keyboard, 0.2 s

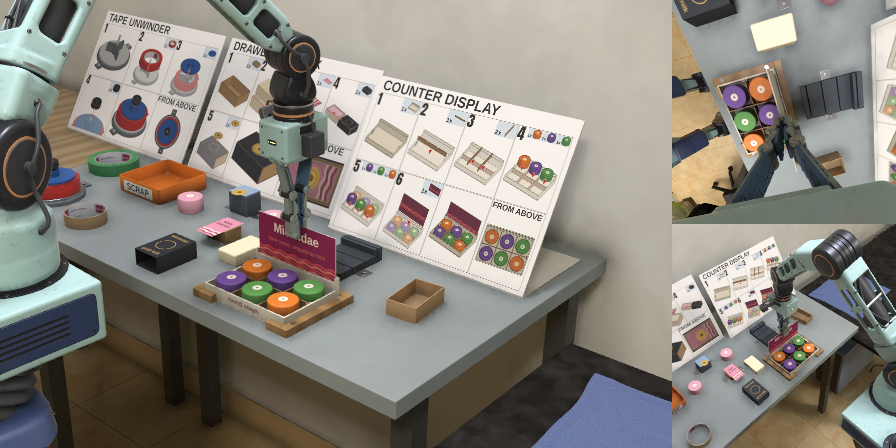R -62 628 1439, 1 100 0, 66 -1 75, 3. Base. Camera 739, 0 40 92, 100 0 0

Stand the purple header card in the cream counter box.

> z11
